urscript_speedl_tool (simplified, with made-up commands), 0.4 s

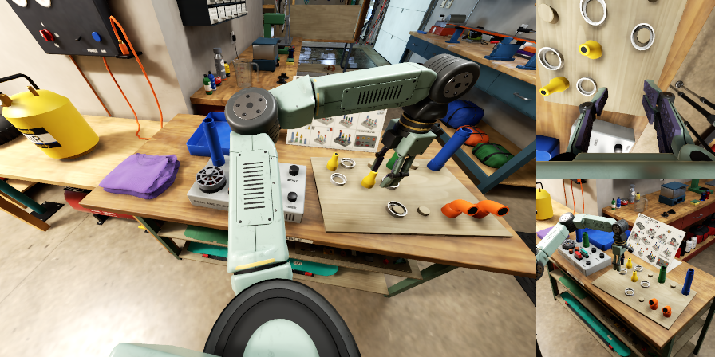R 328 355 366, 1 100 0, 16 0 -99, 56. Base. Camera 517, 0 72 70, 100 0 0

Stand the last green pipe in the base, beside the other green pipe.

speedl(in_tool([0.000, 0.000, 0.000, 0.00, 0.00, 0.00]), a=5)
rq_move(135)
set_base([0.189, -0.141, 0.004])
